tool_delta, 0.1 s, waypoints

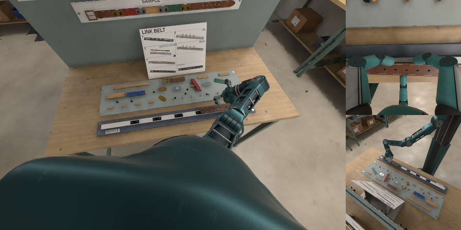R 309 676 412, 0 100 2, 93 1 -37, 46, tips 0 -30 137, 27 16 140, -28 16 140. Base. Head 19 62. Camera 713, 0 89 46, 100 0 0

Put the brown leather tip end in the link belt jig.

R500501500499500501486t500500499i498499499m503498499 B500500500 E499500
